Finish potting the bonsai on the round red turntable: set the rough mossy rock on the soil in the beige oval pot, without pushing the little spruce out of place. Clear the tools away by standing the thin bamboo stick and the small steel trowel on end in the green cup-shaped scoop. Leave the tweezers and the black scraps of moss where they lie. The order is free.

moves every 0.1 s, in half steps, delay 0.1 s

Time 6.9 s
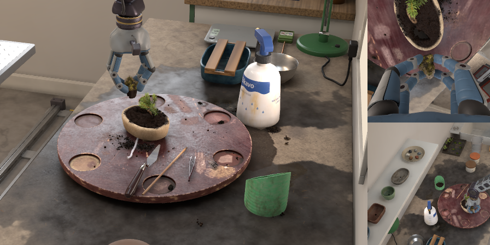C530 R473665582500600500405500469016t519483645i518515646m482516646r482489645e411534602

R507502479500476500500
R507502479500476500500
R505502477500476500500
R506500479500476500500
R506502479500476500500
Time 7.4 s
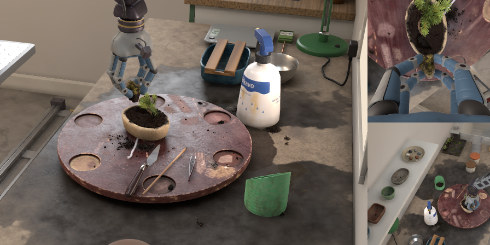C530 R475665576500600500414500449016t519483646i518515646m482516646r482489646e412535600

R506502479500476500500
R506500479500476500500
R506500481498478500500
R504502485498482500500
R503500490500486500500
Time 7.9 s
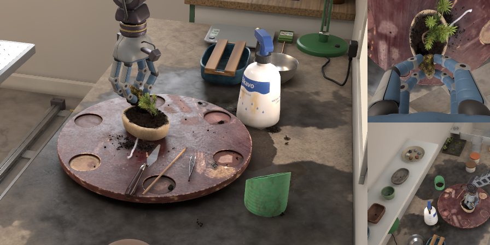C530 R477665571500600499427499431016t519483646i518515646m482516646r482489646e414537597

R501500494
hold
hold
hold
R503510496
R507520493500498500500
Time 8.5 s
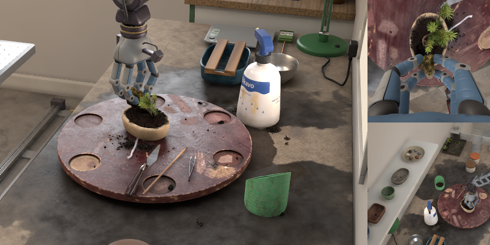C530 R477665569500600500430500428016t519483646i518515646m482516646r482489646e414537596

R507526493
R505522493
R503520496
R502518498
R502516500
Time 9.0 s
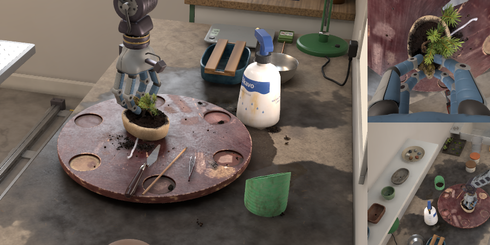C530 R478671568500600500431500428016t519483646i518515646m482516646r482489646e418540594

R502516500
R500510500
hold
Rt499513495i500481492m500481492
hold
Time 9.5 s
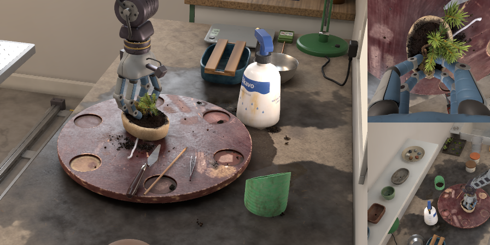C530 R479674567500600499431500427016t519483646i518515646m482515645r482489646e420542593

hold
hold
hold
hold
hold
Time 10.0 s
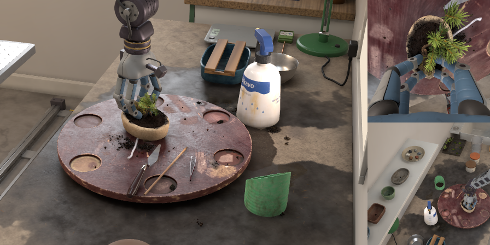C530 R479674567500600499431499427016t519483646i518515646m482515645r482489646e420542593

hold
hold
hold
hold
hold
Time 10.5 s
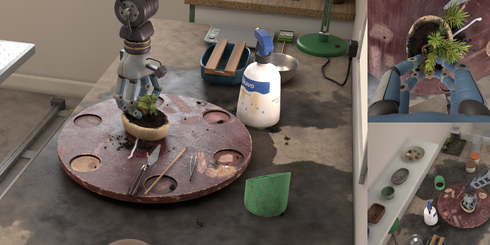C530 R479674567500600499431499427016t519483646i518515646m482515645r482489646e420542593

hold
hold
hold
hold
hold
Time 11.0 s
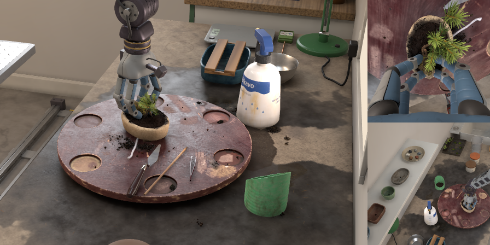C530 R479674567500600499431499427016t519483646i518515646m482515645r482489646e420542593

hold
hold
hold
hold
hold
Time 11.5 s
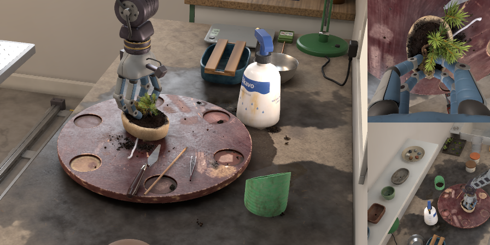C530 R479674567500600499431499427016t519483646i518515646m482515645r482489646e420542593

hold
hold
hold
hold
hold
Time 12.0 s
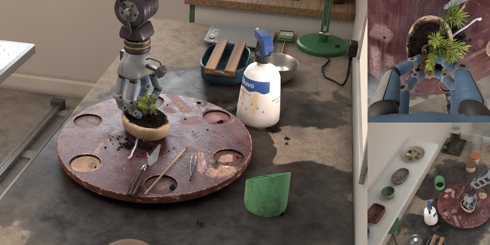C530 R479674568500600499431499427016t519483646i518515646m482515645r482489646e420542593

hold
hold
hold
hold
hold
